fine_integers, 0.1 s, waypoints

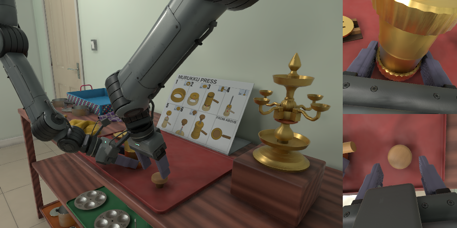R 121 -244 72, 36 -7 -93, -19 -98 0, 65. L 199 -96 28, 64 -65 -41, -71 -70 0, 73. Base. Camera -364 -581 401, 83 49 -28, 51 -86 1
12143,-24373,7165,30424,-2872,5694,6493,19933,-9586,2786,21530,-9010,13889,7319,0,0,0

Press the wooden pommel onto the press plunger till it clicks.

12414,-24813,6162,30404,-3068,5583,6493,19927,-9637,2785,21547,-9053,13833,6321,-3,16,2
